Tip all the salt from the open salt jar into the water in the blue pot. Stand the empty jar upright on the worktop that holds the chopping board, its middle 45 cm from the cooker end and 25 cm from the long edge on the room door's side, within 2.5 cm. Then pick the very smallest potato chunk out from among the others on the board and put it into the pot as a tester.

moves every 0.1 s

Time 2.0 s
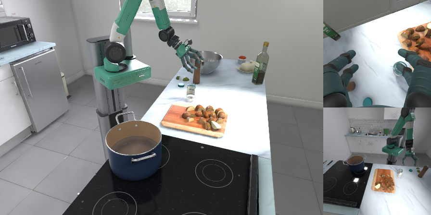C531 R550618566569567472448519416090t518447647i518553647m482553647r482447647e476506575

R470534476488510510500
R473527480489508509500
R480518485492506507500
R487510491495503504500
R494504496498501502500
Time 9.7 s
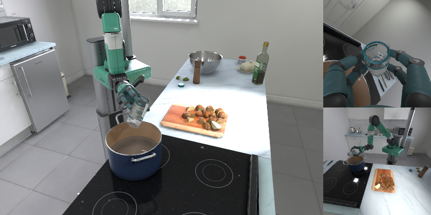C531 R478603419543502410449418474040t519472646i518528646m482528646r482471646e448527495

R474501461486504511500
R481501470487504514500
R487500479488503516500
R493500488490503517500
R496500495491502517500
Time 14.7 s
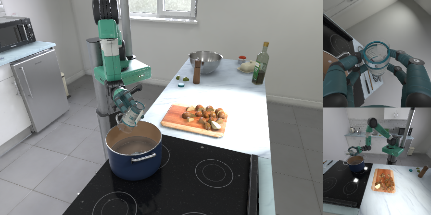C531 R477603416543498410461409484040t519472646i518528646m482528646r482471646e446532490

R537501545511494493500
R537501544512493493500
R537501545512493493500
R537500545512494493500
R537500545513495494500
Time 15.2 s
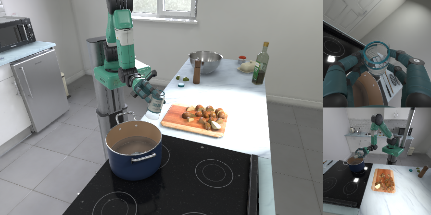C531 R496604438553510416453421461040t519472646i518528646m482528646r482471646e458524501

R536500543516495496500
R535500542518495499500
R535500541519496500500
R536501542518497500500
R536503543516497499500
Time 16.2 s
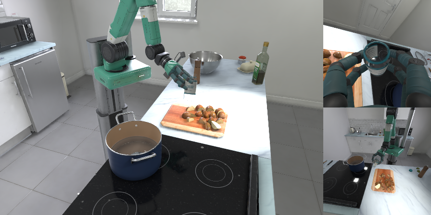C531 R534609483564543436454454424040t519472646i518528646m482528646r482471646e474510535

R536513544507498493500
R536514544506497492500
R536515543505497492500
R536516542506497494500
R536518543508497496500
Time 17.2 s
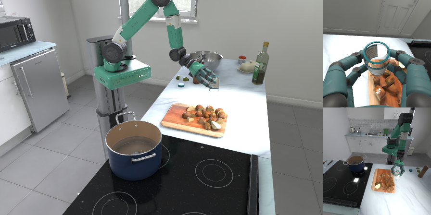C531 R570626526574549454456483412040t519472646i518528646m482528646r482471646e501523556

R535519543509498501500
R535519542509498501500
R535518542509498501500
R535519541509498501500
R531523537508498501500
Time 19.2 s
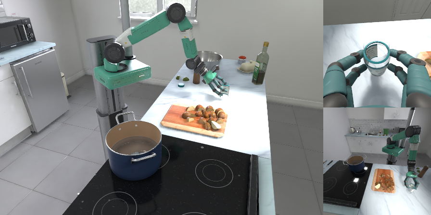C531 R594651554574559468460500408047t518468646i518532647m482531647r482468646e519545572

Rt500489500i500511500m500511500r500489500
Rt500493500i500508500m500508500r500492500
Rr500497500
Ri500501500
hold
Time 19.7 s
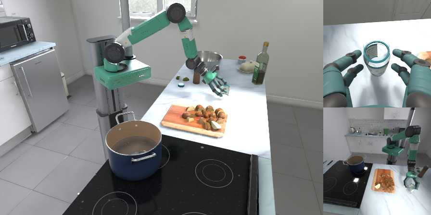C531 R594651554574559468460500408065t518459646i518541647m482541647r482459646e519545572

hold
hold
R491495504501500501500
R482490507501501502500
R472483509501501502500
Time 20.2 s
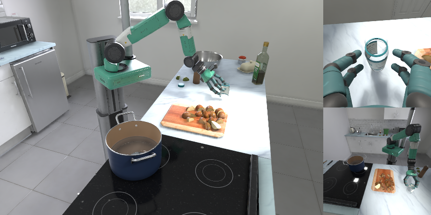C531 R590650556573560468460500409065t518459646i518541647m482541647r482459646e517542573

R467479507501503503500
R463475499502507503500
R462474489502512503500
R468480477501516503500
R477487469501519503500
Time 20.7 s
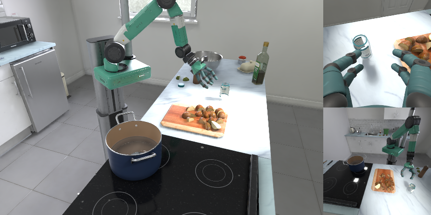C531 R572638551564564457444500417065t518459646i518541647m482541647r482459646e506528575

R486494464501520502500
R490496463501520501500
R491497463500520501500
R491497462500520500500
R491498462500520500500
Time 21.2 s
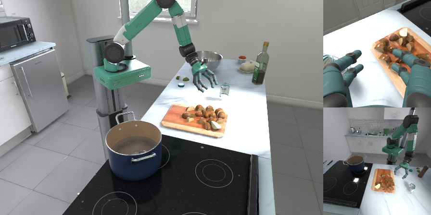C531 R566636532545566440419501441065t518459646i518541647m482541647r482459646e505526569

R492498462500520501500
R492497464500519501500
R492497466501518500500
R494498473500514500500
R496499481500510500500
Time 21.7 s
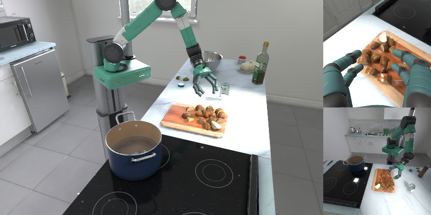C531 R561635515525567430406500467065t518459646i518541647m482541647r482459646e507528562

R498500491
hold
R500499499
hold
hold
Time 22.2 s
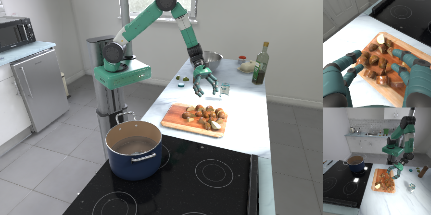C531 R561635514523567429405500469065t518459646i518541647m482541647r482459646e507528560

hold
R499503500500504500500t500506500i500494500m500494500r500506500
R498507499501507501500t500512500i500488500m500488500r500512500
R498510499502510501500t500512500i500488500m500488500r500512500
R497510499502511500500t500512500i500488500m500488500r500512500
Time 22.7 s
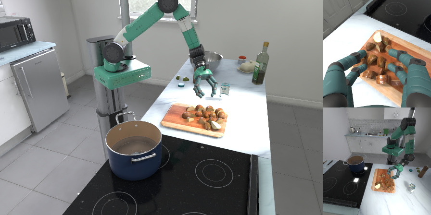C531 R560637513515568428402500479043t518471647i518530647m482530647r482470647e509531560

R497511499502511500500t500512500i500488500m500488500r500512500
R497511499502511500500t500508500m500492500r500508500
R497511498502511501500t500505499i500492498m500492498r500508498
R497510498502511500500t500503500i500495500m500495500r500504500
R496511498502512500500t500505499i500493498m500493498r500507498
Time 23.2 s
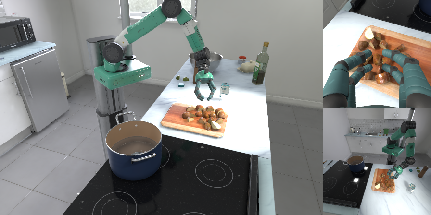C531 R558643513501571429400500498020t518482646i518518646m482518646r482482646e513536560

R497511498502512500500t500511496i500485495m500485495r500514495
R497511498502511500500t500502499i500496499m500496499r500503499
R497510498502510500500t500497501i500504502m500504502r500496502
R497509499501510500500t500494503
R498508499501508500500
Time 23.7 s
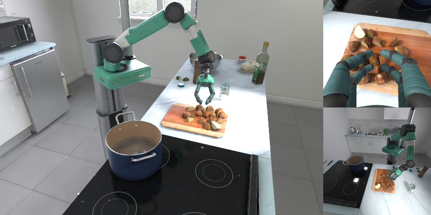C531 R556648512489572432401500516015t518484646i518515646m482515646r482484646e517542558

R499505499501505500500
hold
Ri500501500
hold
hold
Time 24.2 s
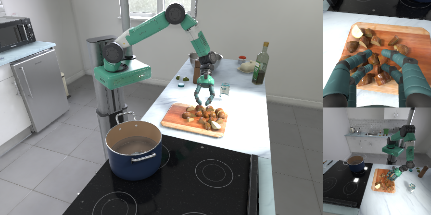C531 R556649512486573433402500520018t518483647i518517646m482517646r482483646e518544558

R500508500
R500516500
R500519500
R500517500
R500514500
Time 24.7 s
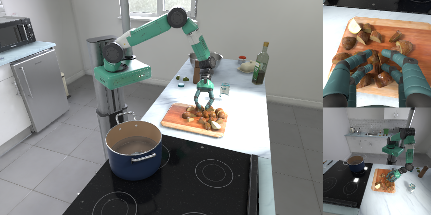C531 R556656512486573433402500520018t518483647i518517646m482517646r482483646e520548557

R500513500
hold
R500503500
hold
Rt500505500i500495500m500495500r500504500
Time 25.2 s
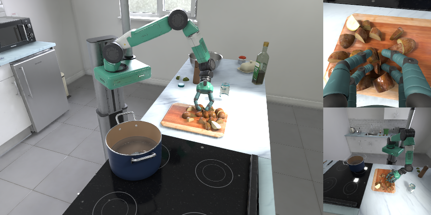C531 R556659512486573433402500520018t518483647i518517646m482517647r482483646e522551557

hold
Rt500505500i500495500m500495500r500504500
Rt500505500i500495500m500495500r500504500
Rt500505500i500495500m500495500r500504500
Rt500505500i500495500m500500499r500499500
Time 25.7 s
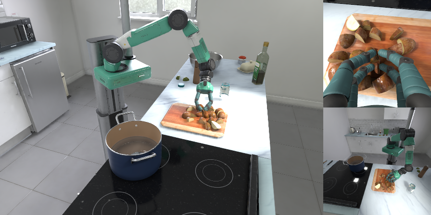C531 R556659512486573433402500520002t518492647i518510647m482512647r482486647e522551557

Rt500505500i500495500m500500499r500499500
R500501500t500501500i500499500m500497499r500502499
R500496500t500503498i500495498m500491498r500508498
R500486500t500506496i500490495m500487495r500513495
R500474499t500508496i500488494m500485494r500515494
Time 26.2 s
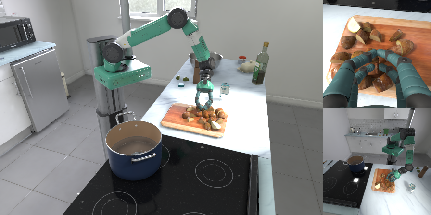C531 R556655512486573433402500520000t518495646i518506646m482510647r482487647e521549557

R498466498t500502499i500497498m500494498r500506498
R496466496
R495471495t500501499i500498499
R497480496
R498491498
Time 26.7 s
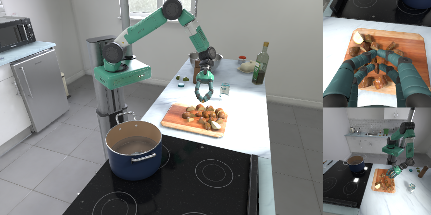C531 R554641510487573433402500520000t518494646i518507646m482511647r482487647e514538557

hold
R500500500i500497499
hold
R499499499
R494494493499499500500
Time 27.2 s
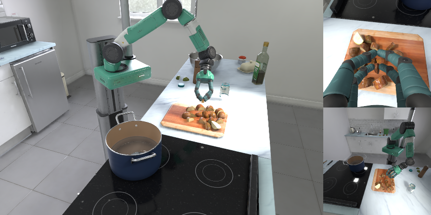C531 R554641510486573433402500520000t518494646i518507646m482511647r482487647e514538557

R487487485499498500500
R478479476498496500500
R471473468498495500500
R468470465498495500500
R467469463498495501500
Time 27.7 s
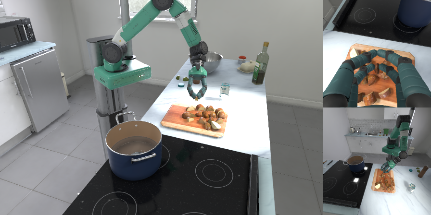C531 R541629496492571430401501512000t518494646i518507646m482511647r482487647e503526550

R466471463497495501500
R465473462497495500500
R464477460497495500500
R463480459498495500500
R463485458498495501500
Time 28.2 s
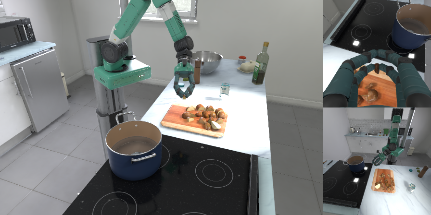C531 R524617476498568427400501503000t518494646i518507646m482511647r482487647e486514542

R462488457498496500500
R461493457498496500500
R461496457499496500500
R461499456499496500500
R461501456499496500500
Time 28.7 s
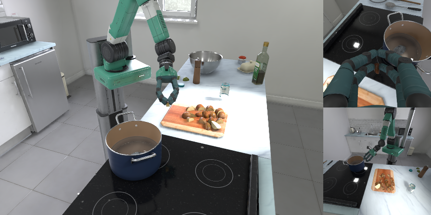C531 R504614454503566425400500496000t518494646i518507646m482511647r482487647e472510531

R461501457499496500500
R461501456499496500500
R461501457498496500500
R461502456498496500500
R463505457499496500500
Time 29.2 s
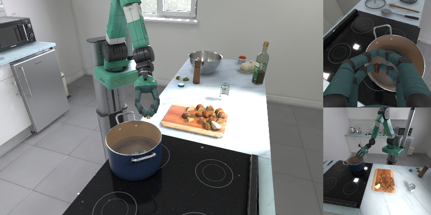C531 R484615432508565424401500489000t518494646i518507646m482511647r482487647e460512518

R466510458500496500500
R473520464501496500500
R480528469502497501500
R488534476502498501500
R495537482502499501500
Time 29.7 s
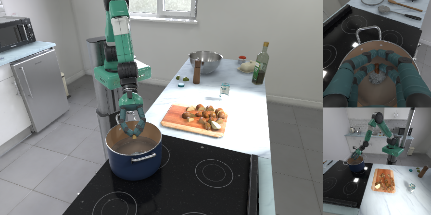C531 R473628416512567427401500484000t518494646i518507646m482511647r482487647e454521503

R499538487503500500500
R501536490503500500500
R501532492503500500500
R501525494
R501514496
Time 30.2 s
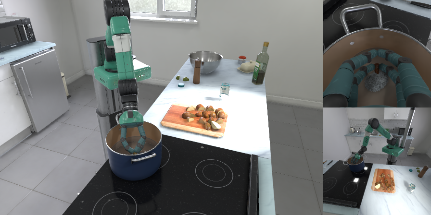C531 R474644411512570430401500484000t518494646i518507646m482511647r482487647e456533491

hold
hold
hold
hold
hold
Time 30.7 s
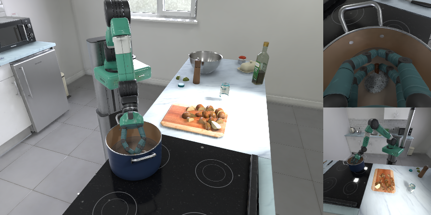C531 R474644411512570430401501484000t518494646i518507646m482511647r482487647e456534490

Rt500498500i500501499m500498498r500503498
Rt500491500i500508500m500505499r500497499
Rt500486501i500513501m500510500r500493500
Rt500488501i500513501m500510500r500492500
Ri500508501
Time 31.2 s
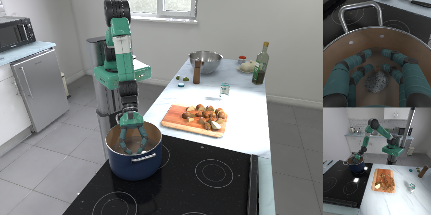C531 R474644411512570430401501484023t518480647i518519646m482520647r482480646e456534490

Rm500503500r500497500
hold
R500498501t500494500i500506500m500506500r500495500
R500489503t500482500i500518500m500517500r500483500
R499478506t500479500i500521500m500521500r500479500
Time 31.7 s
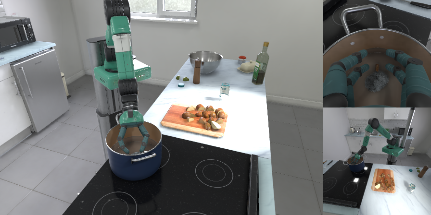C531 R474641412512570430401501484047t518468647i518531647m482531647r482470647e456533491

R498464511
R497453515499500500500
R497448520497500500500
R497449524495500500500
R496451526494500499500
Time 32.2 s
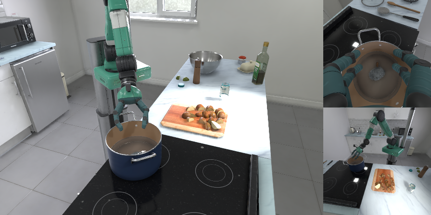C531 R472618421512567426401500484069t518457647i518542647m482543647r482457646e452516507

R496454525494500499500
R497464520495500499500
R498474514496500500500
R499487506
hold
